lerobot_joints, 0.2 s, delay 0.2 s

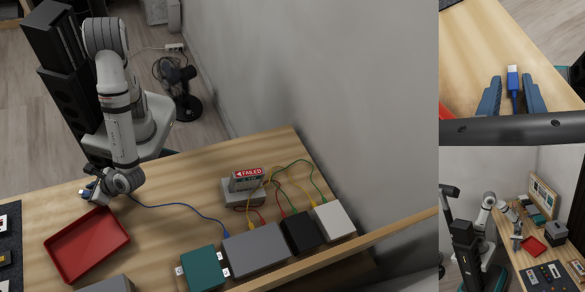R joints 64 13 134 -50 64 -35, 59 -346 22, -72 -9 -69, -13 99 0, 26. Torso joints 274. Base. Camera 499 -635 940, -7 55 -84, 96 26 9
{"j1.pos": 63.8, "j2.pos": 13.1, "j3.pos": 133.7, "j4.pos": -50.4, "j5.pos": 63.5, "j6.pos": -35.2, "grip.pos": 23, "t1.pos": 273.7, "forward.pos": 0.0, "left.pos": 0.0, "turn_left.pos": 0.0}

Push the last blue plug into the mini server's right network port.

{"j1.pos": 64.7, "j2.pos": 14.4, "j3.pos": 134.3, "j4.pos": -51.4, "j5.pos": 62.2, "j6.pos": -33.9, "grip.pos": 0, "t1.pos": 273.6, "forward.pos": 0.0, "left.pos": 0.0, "turn_left.pos": 0.0}
